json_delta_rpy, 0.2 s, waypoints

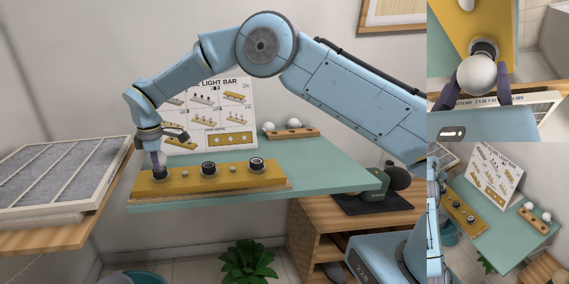R 620 -344 105, 0 0 -100, -6 100 0, 54. Camera 477 218 432, -4 -90 -43, -100 7 -6

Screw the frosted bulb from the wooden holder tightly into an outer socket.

{"arm": {"position": {"x": 11.5, "y": -2.3, "z": -1.0}, "rotation": {"roll": 0.2, "pitch": 0.4, "yaw": -28.8}, "grip": 0.62}}
